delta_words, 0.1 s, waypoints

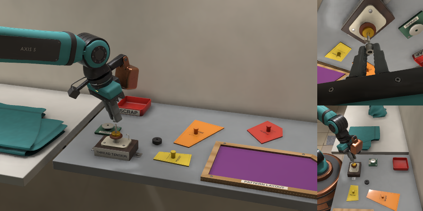R -122 640 1378, 26 94 21, -63 0 77, 14. Camera 758, 0 40 92, 100 0 0

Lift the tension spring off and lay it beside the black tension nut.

R right 6 away 11 tipaway 0 close 5
